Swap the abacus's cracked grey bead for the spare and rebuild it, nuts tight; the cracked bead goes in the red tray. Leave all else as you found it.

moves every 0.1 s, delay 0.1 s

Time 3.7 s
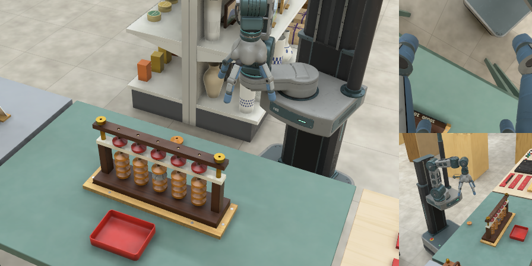C539 R539707565500600500577500436160t500407658i593500658m500593658r407500658e555650634

hold
R500498500
R500493500e500493500
R500485500e500484500
R500478500e500478500
R500474500e500477500
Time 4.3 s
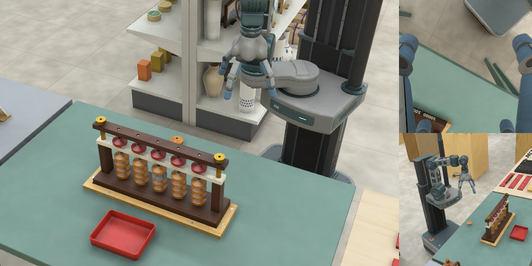C539 R539702565500600500577500436160t500407658i593500658m500593658r407500658e555647634

R500471500e500477500
R500474500e500478500
R501478500e500479499
R500480500e500479499
R500479500e500479499
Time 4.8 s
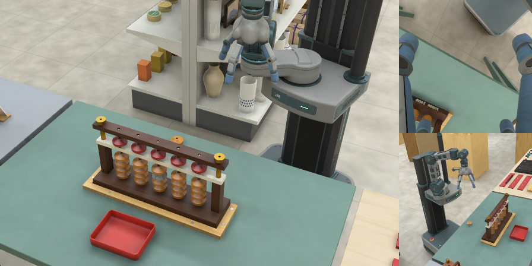C539 R539689565500600500577500436160t500407658i593500658m500593658r407500658e555635634

R500478500e500479499
R500479500e500479499
R500480500e500479500
R500481500e500479500
R500485500e500479500
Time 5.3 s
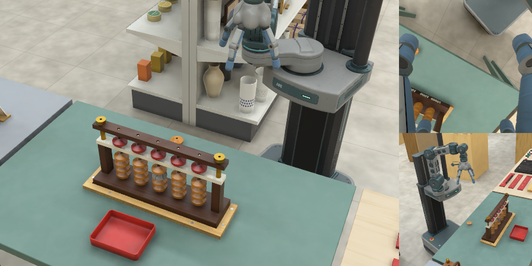C539 R539678565500600500577500436160t500407658i593500658m500593658r407500658e555624634

R500491500e499485499
R500497500e499494499
Re500500499
hold
hold
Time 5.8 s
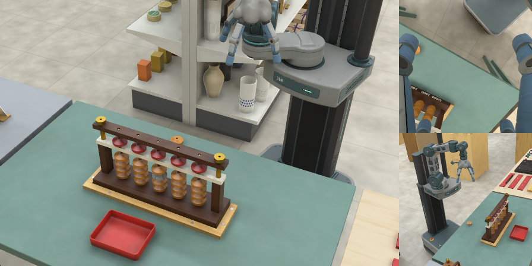C539 R539675565500600500577500436160t500407658i593500658m500593658r407500658e555618635

hold
B504500499
B515500496
B530500491
B543499487
B552499485
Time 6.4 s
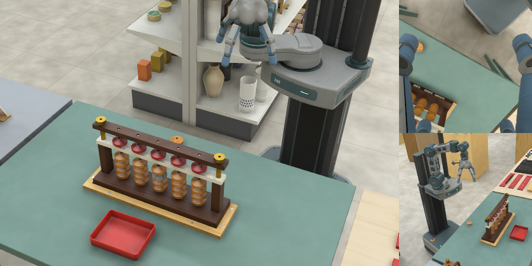C539 R534674561500600500576500435160t500407658i593500658m500593658r407500658e551618630

B557499485
B557499486
B552499486
B543500489
B532500492
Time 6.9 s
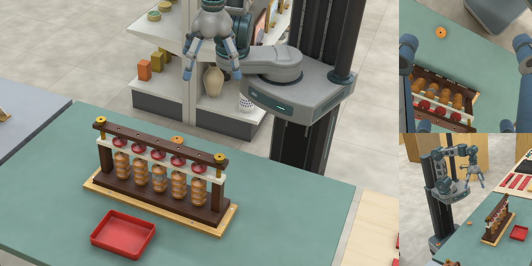C539 R509675542500600500572500431160t500407658i593500658m500593658r407500658e530618611

B517500495
hold
hold
hold
hold
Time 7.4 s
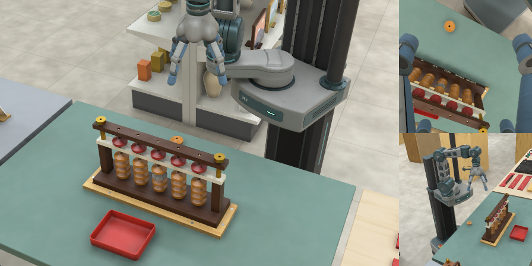C539 R502674538500600500571500429160t500407658i593500658m500593658r407500658e524618606

hold
hold
hold
hold
R502502494500512500500t500512500i488500500m500488500r512500500
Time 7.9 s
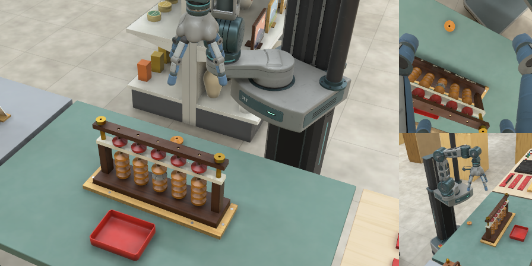C539 R502675538500600500571500430160t500407658i593500658m500593658r407500658e524618606

R504503486500525500500
R505505479500537500500t500511500i489500500m500489500r511500500
R506507475500545500500t500510499i490500499m500490499r510500499
R507507474500549500500t500511500i490500500m500490500r510500500
R507507473499549500500t500511500i489500500m500489500r511500500
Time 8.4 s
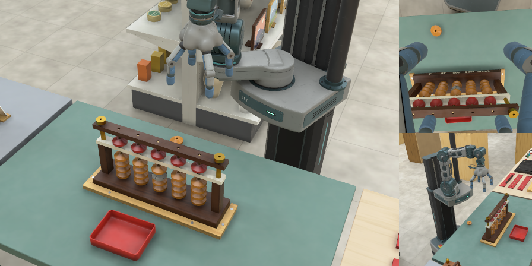C539 R504677528500600501519501402136t500423658i578500658m500578658r422500658e523618599

R507507473499549500500t500512500i489500500m500489500r511500500
R507506474499550499500t500511500i489500500m500489500r511500500
R507506474499550499500t500511500i489500500m500489500r511500500
R506507474500549500500t500512500i489500500m500489500r511500500
R507507474500549500500t500512500i489500500m500489500r511500500
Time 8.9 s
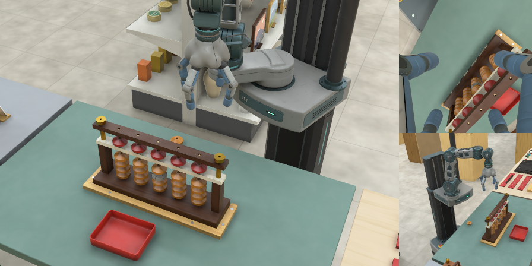C539 R508681514500600500434500425104t500440658i563500658m500563658r437500658e523619586

R507507473499550500500t500512500i489500500m500489500r511500500
R507507474499550500500t500505500i488500500m500488500r512500500
R507507474500549500500t500505500i490500500m500490500r510500500
R507507474500549500500t500504500i494500500m500494500r506500500
R507506473499550501500t500505499i494500499m500494499r506500499
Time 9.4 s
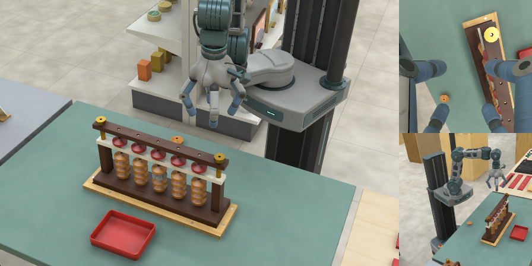C539 R512685500500600501400500505076t500453658i547500658m500547658r453500658e524620572

R507506474499550501500t500516496i478500494m500478494r522500494
R507507474500549500500t500501500i499500500m500499500r501500500
R507508474500549500500t500497501e502506475
R506508475499547500500i510500502m500510502r490500502
R505507482499538500500
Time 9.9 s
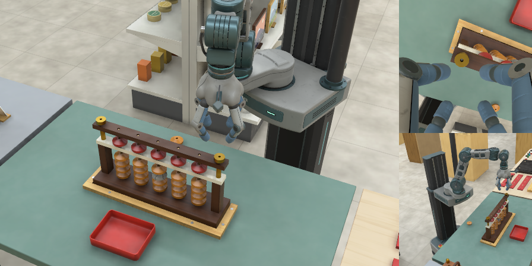C539 R515688486500600501443500582065t500458657i541500657m500541657r459500657e527622558

R503506488500527500500
R502504494500515500500
hold
R500500500
hold
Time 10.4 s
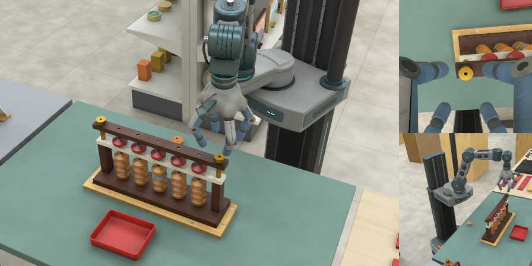C539 R516691481500600500474500597070t500456658i544500657m500544657r456500657e528623553

R500502500500500500500t500506500i494500500m500494500r506500500
R499510500500504500500t500512500i488500500m500488500r512500500
R499520500500509501500t500512500i488500500m500488500r512500500
R499523499500509501500t500502500i495500500m500495500r505500500
R500521499500506500500t500511496i484500495m500484495r516500495
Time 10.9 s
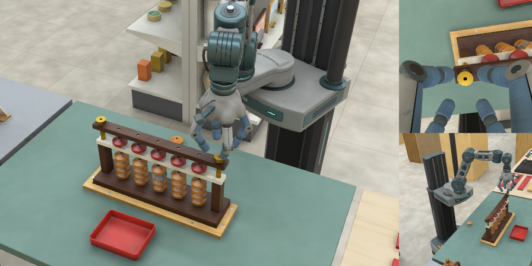C539 R516696481500600500482500598048t500467658i534500657m500534657r466500657e528624552

R500518500t500504500i496500500m500496500r504500500
R499514500t500514495i481500492m500481492r519500492
R500508500t500499502i503500502m500503502r497500502
Rt500510495i484500493m500484493r516500493
Rt500494502i509500504m500509504r491500504
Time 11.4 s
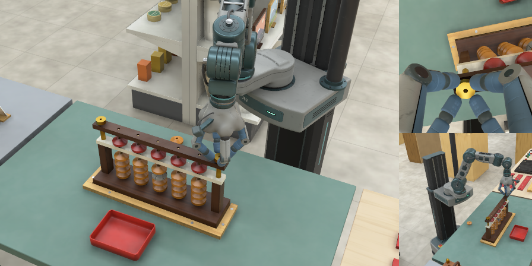C539 R516704481500600500485500599028t500475656i522500654m500522654r478500654e527624551

Rt500495502
Rt500494503i506500503m500506503r494500503
Rt500503500i495500499m500495499r505500499
Rt500506498i491500497m500490497r510500497
Rt500504501i497500501m500497501r503500501
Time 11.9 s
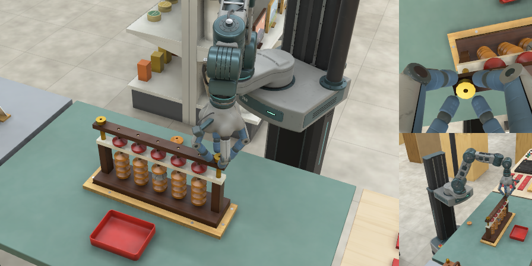C539 R516704481500600500485500599032t500474657i525500656m500524656r476500656e528624551

Rt500502501i500500502m500500502r500500502
R500500500500498500500t500501501i505500502m500505502r495500502
R500500500500497500500t500504500
R500500500500496500500t500504500
R500500500500492500500t500504500
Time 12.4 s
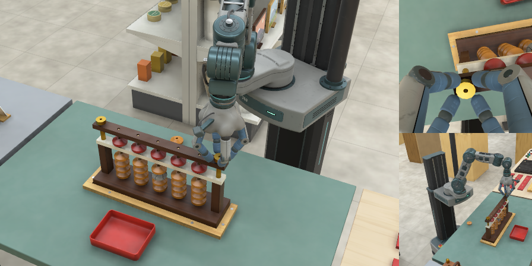C539 R516703481500600500482500598028t500478657i526500657m500525657r475500657e527624551

R500500500500472500500t500502499i493500498m500493498r507500498
R500500501500452500500t500506496i486500495m500486495r514500495
R500500501500441500500t500510494i481500491m500481491r519500491
R499499500500439500500i485500493m500485493r514500493
R500499500500439500500i487500494
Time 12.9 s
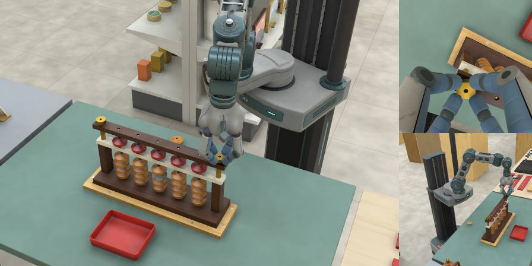C539 R516704481500600500422500562021t500481656i520500655m500520656r480500655e527625551

R500499500500439500500r512500494e495504502
R500499500500439499500
R500499500500439499500
R500499499500439500500
R500499499500439500500
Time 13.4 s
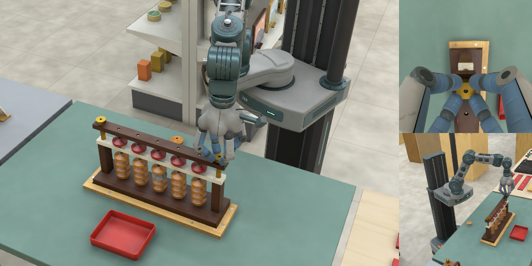C539 R516704481500600500410500457021t500481656i520500656m500520656r480500655e525626552

R500500499500439500500
R500500499500439500500
R500499500500439500500
R500499499500439500500
R500499499500439500500e497505500
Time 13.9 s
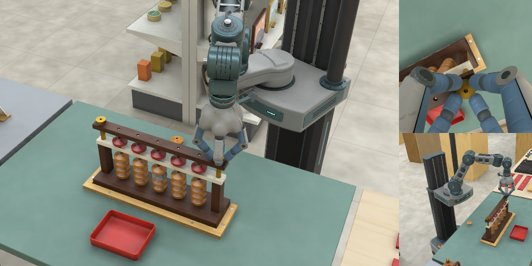C539 R516703481500600500499500400021t500481656i520500656m500520656r480500655e524627552

R500499500500440500500i488499494r512499494
R501500500500440500500i487499494r512499494
R501500500500439500500i487498494r512498494
R501499500500439500500i487498494r512498494
R501499500500439500500i487498494r512498494
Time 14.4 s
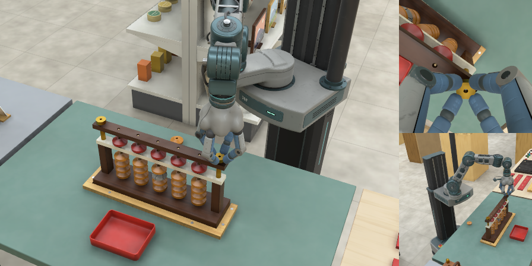C539 R516703481500600500589500454021t500481656i520500656m500520656r480500655e523629552

R501500500500439500500i487498494r512498494
R501499500500439500500i487498494r512498494
R500499500500439500500i487498493r512498494
R500500500500439500500t500508496i487498493r512498494e498505501
R500499500500439500500i487498493r512498494
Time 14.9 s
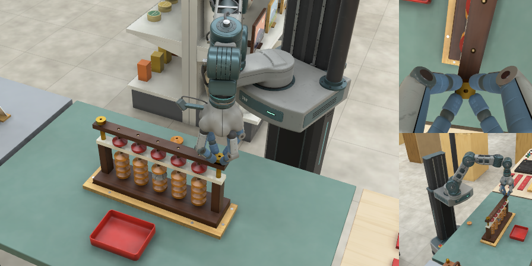C539 R516703481500600500580500560021t500481656i520500656m500520656r481500655e523630552

R500499501500443500500i487498493r512498494
R500500500499464500500i487497494r512497494
R500499500499486500500i487497494r512497494
Rt500506497i490497495m500490495r510497495
R500500500t500505498i493497496m500493497r507497497
